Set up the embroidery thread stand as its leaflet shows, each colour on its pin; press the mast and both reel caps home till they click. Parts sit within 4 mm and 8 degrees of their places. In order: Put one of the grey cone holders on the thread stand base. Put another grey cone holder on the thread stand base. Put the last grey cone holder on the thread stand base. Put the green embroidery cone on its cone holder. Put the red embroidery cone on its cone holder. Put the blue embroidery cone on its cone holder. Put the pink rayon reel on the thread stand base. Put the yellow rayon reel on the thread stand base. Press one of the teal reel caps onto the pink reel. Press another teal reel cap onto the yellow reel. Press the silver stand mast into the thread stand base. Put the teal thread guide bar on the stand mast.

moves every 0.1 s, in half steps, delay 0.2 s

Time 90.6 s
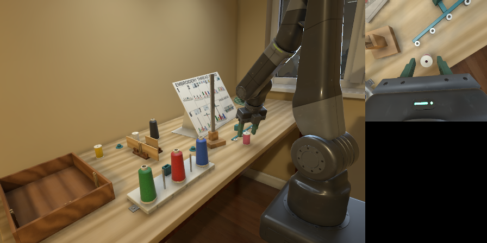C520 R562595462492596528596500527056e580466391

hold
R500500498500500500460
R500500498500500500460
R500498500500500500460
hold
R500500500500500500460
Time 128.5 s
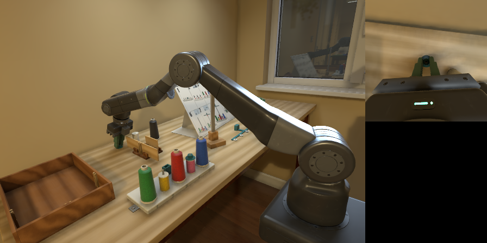C520 R417603473471594518553500585017e505515413

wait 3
R502482500
R502460498500498500500
R507430493500496500500
R512410486500494500500
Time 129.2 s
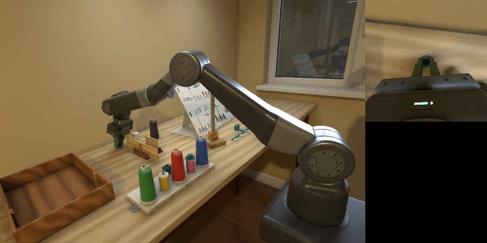C520 R417601473471594518553500585017e506513413

R521400471500492500500
R531408457500490500500
R540426442500490500500
R548446433500492498500
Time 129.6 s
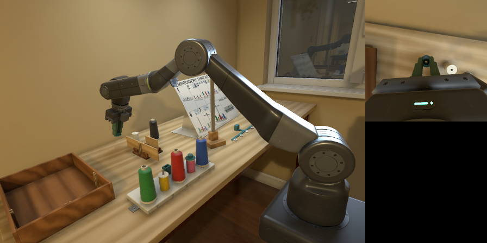C520 R420582469469594517549500587017e514501408

R552466430500492498500
R552480428498490500500
R552490428498490500500
R555494424500490500500
